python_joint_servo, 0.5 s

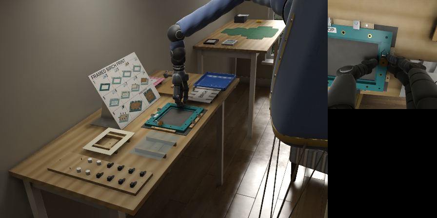R joints 99 71 -123 109 -66 -5 -135, 605 -543 46, -1 1 -100, -15 -99 -1, 24, tips 0 -24 176, 15 22 178, -15 23 178. Torso joints 818. Base. Camera 228 1042 773, 26 -87 -43, -96 -26 -6
arm.servo_j([1.730, 1.241, -2.152, 1.904, -1.149, -0.083, -2.358])
arm.gripper.move(0.024)
arm.move_thumb(0.000, -0.024, 0.176)
arm.move_index(0.015, 0.022, 0.178)
arm.move_middle(-0.015, 0.023, 0.178)
torso.move(0.818)
base.move(0.000, 0.000, 0.000)

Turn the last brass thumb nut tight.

arm.servo_j([1.741, 1.247, -2.136, 1.917, -1.178, -0.085, -2.262])
arm.move_index(0.015, 0.023, 0.178)
